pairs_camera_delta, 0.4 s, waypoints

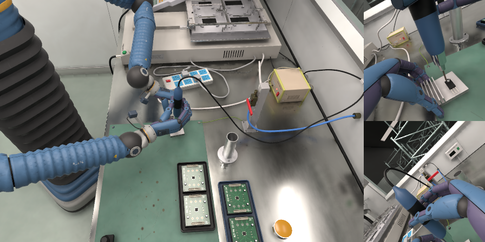R -17 -71 918, 28 -77 58, 96 22 -17, 26, tips 16 21 147, 23 62 143, 6 62 143, -11 62 138. L -36 -10 1077, 16 82 55, -97 24 -8, 61, tips 14 0 145, 23 -76 142, 6 -77 142, -10 -72 138. Camera 877, 0 -60 -80

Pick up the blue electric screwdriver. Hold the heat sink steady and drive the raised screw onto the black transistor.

R: position x=-1 y=+6 z=+5 rotation rx=-0.1 ry=-0.1 rz=+0.2 grip=-14 thumb thumb_x=+1 thumb_y=+35 thumb_z=-4 index index_x=-3 index_y=-23 index_z=-10 middle middle_x=+0 middle_y=-12 middle_z=-5 ring ring_x=+1 ring_y=-9 ring_z=-3 | L: position x=+0 y=+0 z=+0 rotation rx=+0.1 ry=+0.0 rz=+0.0 grip=-15 thumb thumb_x=+4 thumb_y=-37 thumb_z=+2 index index_x=-3 index_y=+25 index_z=-7 middle middle_x=+0 middle_y=+16 middle_z=-5 ring ring_x=+0 ring_y=-1 ring_z=+0
